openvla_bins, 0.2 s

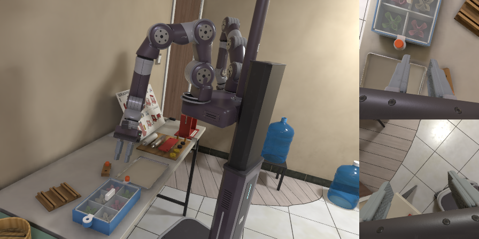R 316 -118 1549, 27 81 52, 51 34 -79, 94. L -226 152 895, -23 97 -7, -96 -21 19, 31. Base. Camera 575, 13 -94 -32

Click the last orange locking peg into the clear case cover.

128 128 128 128 128 128 255 106 117 153 122 154 139 85 128 128 128
